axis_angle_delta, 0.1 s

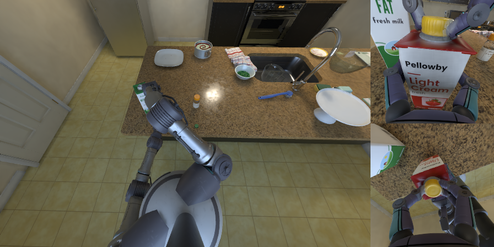R 415 -210 1045, 0 0 -100, -90 -44 -1, 18, tips 0 -15 95, 8 14 96, -8 15 96. L 417 -214 989, 68 -73 -11, -73 -68 0, 48, tips 0 30 96, 8 -29 97, -8 -29 97. Camera 29 -46 1605, 36 -34 -87, -69 -72 0

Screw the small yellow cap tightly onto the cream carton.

right position: 0.0 0.0 0.0; rotation: 0.00 0.01 -1.00 3.9; gripper: 0.3; thumb: 0.0 3.2 -2.3; index: 0.0 -2.8 -1.6; middle: 0.0 -3.0 -1.7
left position: 0.0 0.0 0.0; rotation: -0.13 0.17 0.98 0.5; gripper: 3.4; thumb: 0.0 -2.1 -0.4; index: 0.0 1.8 -0.3; middle: 0.0 1.8 -0.3
